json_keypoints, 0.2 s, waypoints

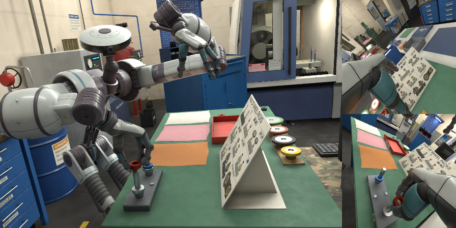R 567 -352 156, 0 1 -100, 32 95 1, 31, tips 20 31 153, 30 82 154, 6 84 155. L 657 -50 395, 0 0 -100, -100 0 0, 119, tips 21 14 152, 30 -130 154, 6 -130 154. Base. Camera 1184 -946 546, -57 77 -28, 82 57 -11
{"right": {"points": [566.9, -352.3, 276.4, 559.1, -376.0, 156.3, 575.3, -327.3, 156.6], "thumb": [20.5, 31.2, 153.2], "index": [29.8, 82.2, 154.4], "middle": [5.8, 83.7, 154.7]}, "left": {"points": [656.4, -50.0, 514.6, 587.1, -49.9, 394.5, 726.1, -50.0, 394.7], "thumb": [21.5, 13.6, 151.9], "index": [29.9, -129.6, 153.6], "middle": [5.8, -130.2, 154.5]}, "base": [0.0, 0.0, 0.000]}

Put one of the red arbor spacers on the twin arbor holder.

{"right": {"points": [566.9, -352.3, 273.5, 561.4, -368.9, 153.4, 572.9, -334.5, 153.6], "thumb": [21.3, 43.3, 150.8], "index": [30.0, 74.8, 152.6], "middle": [5.7, 78.7, 152.5]}, "left": {"points": [656.5, -50.0, 514.6, 587.1, -50.0, 394.5, 726.1, -50.0, 394.7]}, "base": [-0.1, 0.0, 0.000]}
